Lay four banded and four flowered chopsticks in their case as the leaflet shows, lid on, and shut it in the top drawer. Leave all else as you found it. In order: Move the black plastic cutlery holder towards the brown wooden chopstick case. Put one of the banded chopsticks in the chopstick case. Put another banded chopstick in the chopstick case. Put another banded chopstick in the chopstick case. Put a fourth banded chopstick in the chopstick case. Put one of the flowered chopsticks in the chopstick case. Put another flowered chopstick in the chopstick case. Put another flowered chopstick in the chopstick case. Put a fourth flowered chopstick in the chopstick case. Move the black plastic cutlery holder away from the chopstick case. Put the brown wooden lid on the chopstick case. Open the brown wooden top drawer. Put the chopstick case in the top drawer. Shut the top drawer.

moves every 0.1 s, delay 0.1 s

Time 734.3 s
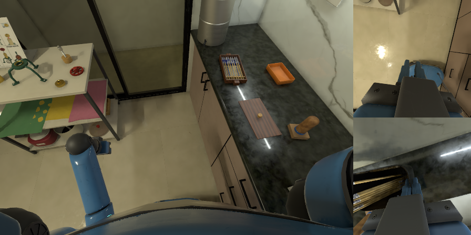C557 R720663287525596509510507401007e627612267 L419681320498596526599499511017e448652235 E494557

hold
R505504501
R511509503
R508513502
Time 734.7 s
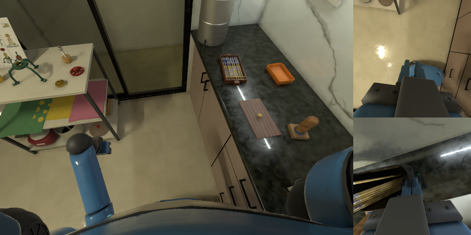C557 R722665288525596509510507401007e628610267 L419681320498596526599499511017e448652235 E494557

R503516501
R500514500
R499508500500500499523
R499503500
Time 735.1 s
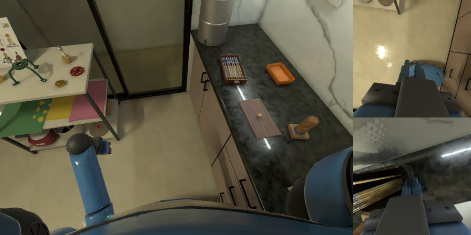C557 R724672288525596509510507401007e631606268 L419681320498596526599499511017e448652235 E494557

hold
hold
hold
hold
